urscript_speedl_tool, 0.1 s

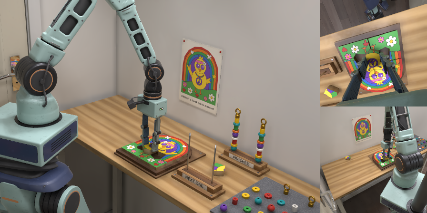R -3 786 1488, -1 100 -1, -68 0 73, 40. Base. Camera 848, 2 39 92, 100 -4 0

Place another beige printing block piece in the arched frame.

speedl(in_tool([-0.001, 0.002, 0.049, 0.00, 0.00, 0.00]), a=5)
rq_move(190)
set_base([0.000, 0.000, 0.00])
